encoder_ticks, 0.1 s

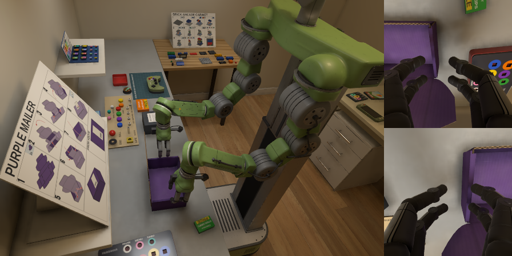R joints -14 -10 44 76 124 142 51, 461 -107 882, -1 -1 -100, 5 100 -1, 37, tips 19 -8 146, 18 45 147, -18 44 147, -18 -8 146. L joints 0 -22 49 92 126 141 32, 456 199 935, 18 0 -98, 5 100 1, 37, tips 18 8 147, 18 -45 146, -18 -45 147, -18 8 147. Torso joints 767. Base. Camera 607 677 1767, -25 -69 -68, -96 24 11
1893,1929,2546,2914,3462,3660,2630,37,19,-8,146,18,45,147,-18,44,147,-18,-8,146,2051,1800,2607,3097,3479,3649,2414,37,18,8,147,18,-45,146,-18,-45,147,-18,8,147,767,0,0,2048

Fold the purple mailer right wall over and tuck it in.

1894,1935,2527,2918,3478,3639,2642,37,19,-8,147,18,45,147,-18,44,147,-18,-8,146,2051,1800,2607,3097,3478,3649,2415,37,18,8,148,18,-45,147,-18,-44,147,-18,8,147,767,0,0,2048
